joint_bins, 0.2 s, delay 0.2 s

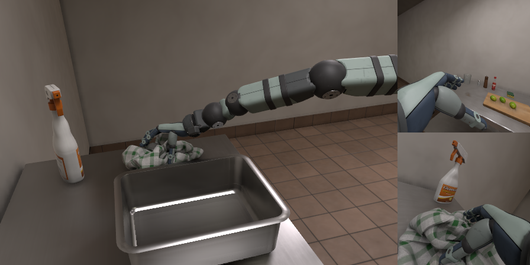R joints 97 55 -46 37 -11 6 69, 394 -875 957, 47 -32 -83, -4 -94 34, 81, tips 13 -14 102, 18 88 105, 3 89 106, -11 90 102. L joints 146 57 42 125 5 17 -3, 526 97 1211, 30 -84 -45, -94 -17 -30, 81, tips 13 10 103, 18 -89 104, 3 -89 105, -11 -90 102. Torso joints 743. Camera 1036 -329 1414, -76 -48 -43, -51 86 -4

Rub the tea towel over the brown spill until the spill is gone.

128 128 128 128 128 128 128 255 128 128 128 128 128 128 128 128 128 128 128 128 128 128 128 128 128 128 128 255 128 128 128 128 128 128 128 128 128 128 128 128 128
